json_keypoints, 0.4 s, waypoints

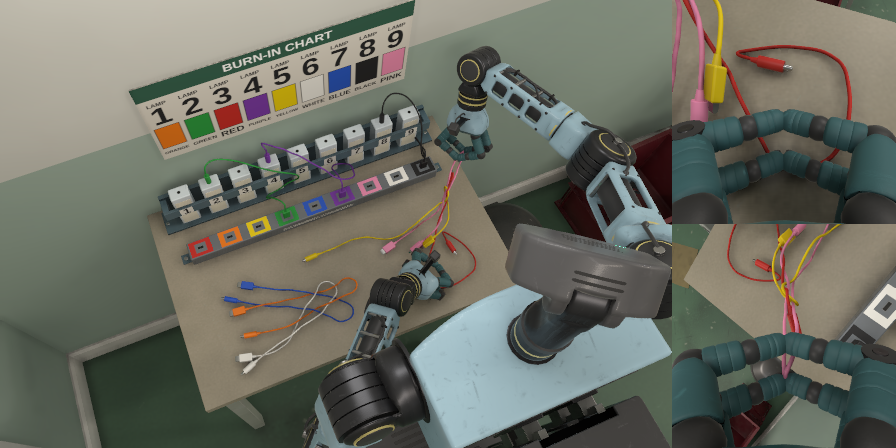R 509 -200 943, -41 22 -89, 77 60 -20, 0, tips 19 -4 109, 19 6 110, -19 7 110, -19 -5 109. L 331 -72 811, 27 -68 -68, -93 -37 0, 0, tips 19 5 109, 19 -6 109, -19 -6 107, -19 5 108. Base. Camera -32 303 2125, 39 -14 -91, -37 -93 -1
{"right": {"points": [557.6, -226.5, 1049.8, 501.1, -206.1, 945.4, 516.6, -194.1, 941.3], "thumb": [18.6, -4.3, 109.3], "index": [18.6, 5.9, 110.3], "middle": [-18.6, 6.5, 110.1], "ring": [-18.6, -4.9, 109.1]}, "left": {"points": [298.5, 9.0, 893.5, 322.2, -75.8, 811.4, 340.8, -68.4, 811.5], "thumb": [18.6, 4.8, 108.7], "index": [18.6, -6.0, 108.6], "middle": [-18.6, -6.0, 107.5], "ring": [-18.6, 5.1, 107.8]}, "base": [0.0, 0.0, 0.000]}

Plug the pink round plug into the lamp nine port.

{"right": {"points": [566.6, -235.2, 1052.9, 510.4, -215.1, 948.4, 525.8, -203.0, 944.3], "thumb": [18.6, 2.4, 103.9], "index": [18.6, -5.4, 101.1], "middle": [-18.6, -4.3, 101.5], "ring": [-18.6, 4.4, 101.5]}, "left": {"points": [297.4, 9.6, 890.8, 320.7, -75.3, 808.6, 339.2, -67.8, 808.6], "thumb": [18.6, -0.2, 105.3], "index": [18.6, 1.7, 103.3], "middle": [-18.6, 1.4, 103.1], "ring": [-18.6, -1.4, 103.4]}}
